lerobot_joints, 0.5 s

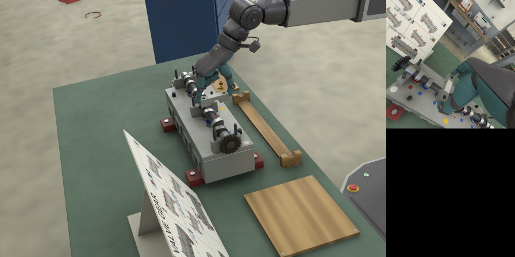R joints -6 98 205 -5 -61 7, 835 89 198, 0 -1 -100, 100 1 0, 45, tips 15 2 122, 16 92 122, 7 32 69, -8 28 65, -17 31 57. Torso joints 626. Base. Camera 1156 1193 850, -19 -82 -55, -95 29 -12
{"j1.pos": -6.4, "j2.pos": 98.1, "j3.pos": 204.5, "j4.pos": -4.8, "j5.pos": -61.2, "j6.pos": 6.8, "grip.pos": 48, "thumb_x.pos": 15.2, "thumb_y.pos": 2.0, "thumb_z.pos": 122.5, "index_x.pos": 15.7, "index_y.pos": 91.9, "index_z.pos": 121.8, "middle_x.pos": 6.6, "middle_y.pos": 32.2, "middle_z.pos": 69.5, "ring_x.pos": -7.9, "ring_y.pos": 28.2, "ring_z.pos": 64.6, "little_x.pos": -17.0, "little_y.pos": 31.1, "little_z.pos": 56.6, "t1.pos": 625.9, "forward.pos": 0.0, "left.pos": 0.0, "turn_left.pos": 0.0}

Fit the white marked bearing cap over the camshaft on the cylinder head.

{"j1.pos": -14.0, "j2.pos": 97.6, "j3.pos": 228.6, "j4.pos": -9.7, "j5.pos": -61.4, "j6.pos": 15.6, "grip.pos": 32, "thumb_x.pos": 16.0, "thumb_y.pos": 21.2, "thumb_z.pos": 121.8, "index_x.pos": 16.0, "index_y.pos": 75.9, "index_z.pos": 123.4, "middle_x.pos": 6.6, "middle_y.pos": 31.8, "middle_z.pos": 70.2, "ring_x.pos": -8.0, "ring_y.pos": 28.2, "ring_z.pos": 63.3, "little_x.pos": -16.4, "little_y.pos": 30.9, "little_z.pos": 57.5, "t1.pos": 625.9, "forward.pos": 0.0, "left.pos": 0.0, "turn_left.pos": 0.0}
